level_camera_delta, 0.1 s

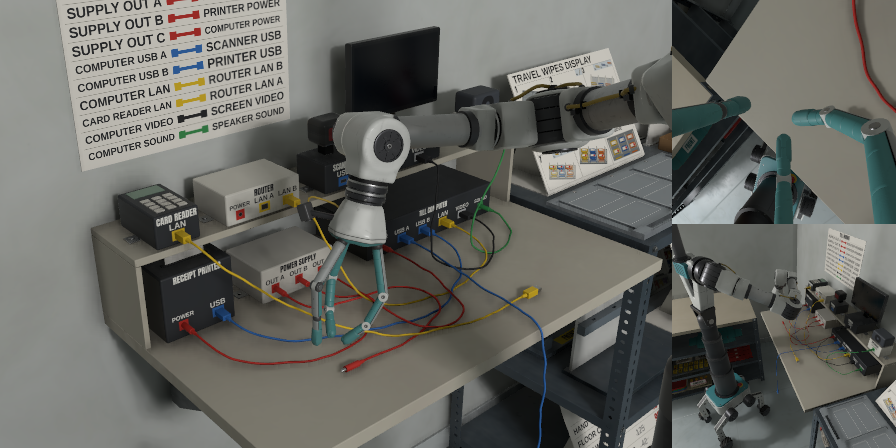R -6 659 1025, -21 94 -26, 59 34 73, 36, tips 0 -43 200, 13 8 200, -13 8 200. Base. Camera 1621, 0 42 91, 100 1 0

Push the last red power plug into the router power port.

R523499545513513487500t500500500i501500500 B500500500
